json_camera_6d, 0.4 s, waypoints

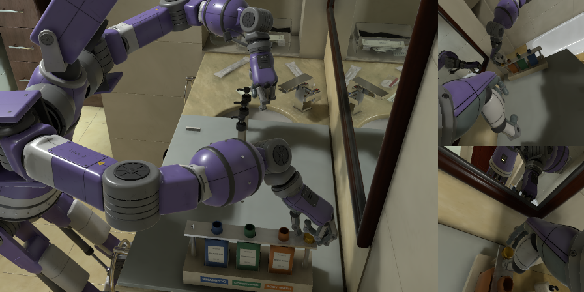R 200 194 978, 0 80 60, 92 24 -31, 34, tips 14 21 124, 24 71 125, 6 70 125, -10 41 60. L 107 -114 1220, 0 80 61, -20 -59 78, 32, tips 16 -15 109, 16 -79 109, 6 -44 74, -10 -40 66. Base. Camera 921, 0 -80 -60
{"right": {"position": [0.200, 0.194, 0.978], "rotation": [0.390, -0.549, 0.739, 0.921, 0.235, -0.312], "gripper": 0.034, "thumb": [0.014, 0.021, 0.124], "index": [0.024, 0.071, 0.125], "middle": [0.006, 0.070, 0.125], "ring": [-0.010, 0.041, 0.060]}, "left": {"position": [0.107, -0.114, 1.220], "rotation": [-0.979, 0.123, -0.162, -0.203, -0.594, 0.779], "gripper": 0.032, "thumb": [0.016, -0.015, 0.109], "index": [0.016, -0.079, 0.109], "middle": [0.006, -0.044, 0.074], "ring": [-0.010, -0.040, 0.066]}, "base": [0.000, 0.000, 0.000]}

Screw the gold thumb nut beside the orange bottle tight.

{"right": {"position": [0.200, 0.193, 0.979], "rotation": [-0.033, -0.603, 0.797, 0.999, -0.023, 0.024], "gripper": 0.034, "thumb": [0.015, 0.022, 0.124], "index": [0.023, 0.071, 0.125], "middle": [0.007, 0.071, 0.125], "ring": [-0.010, 0.040, 0.065]}, "left": {"position": [0.107, -0.114, 1.220], "rotation": [-0.979, 0.123, -0.161, -0.203, -0.594, 0.778], "gripper": 0.032, "thumb": [0.016, -0.015, 0.109], "index": [0.015, -0.079, 0.109], "middle": [0.006, -0.044, 0.074], "ring": [-0.010, -0.040, 0.065]}, "base": [0.000, 0.000, 0.000]}
